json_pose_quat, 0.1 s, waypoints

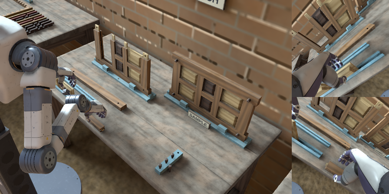R 281 -231 53, 2 13 -99, 99 -16 0, 46, tips 15 17 125, 21 77 125, 4 77 126, -12 78 122, -27 80 109. L 356 5 90, 0 0 -100, -96 28 0, 36, tips 15 -22 124, 21 -72 125, 4 -72 125, -13 -73 121, -27 -75 109. Base. Camera -447 -1008 1098, 63 40 -66, 55 -84 1
{"right": {"position": [0.281, -0.231, 0.053], "rotation": [0.043, -0.760, -0.647, -0.048], "gripper": 0.046, "thumb": [0.015, 0.017, 0.125], "index": [0.021, 0.077, 0.125], "middle": [0.004, 0.077, 0.126], "ring": [-0.012, 0.078, 0.122], "little": [-0.027, 0.080, 0.109]}, "left": {"position": [0.356, 0.005, 0.090], "rotation": [0.002, -0.601, 0.799, 0.000], "gripper": 0.036, "thumb": [0.015, -0.022, 0.124], "index": [0.021, -0.072, 0.125], "middle": [0.004, -0.072, 0.125], "ring": [-0.013, -0.073, 0.121], "little": [-0.027, -0.075, 0.109]}, "base": [0.000, 0.000, 0.000]}

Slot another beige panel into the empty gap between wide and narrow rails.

{"right": {"position": [0.281, -0.231, 0.054], "gripper": 0.045, "thumb": [0.015, 0.016, 0.125], "ring": [-0.012, 0.079, 0.122]}, "left": {"position": [0.356, 0.005, 0.064], "rotation": [0.001, -0.601, 0.799, -0.003], "little": [-0.027, -0.074, 0.109]}}
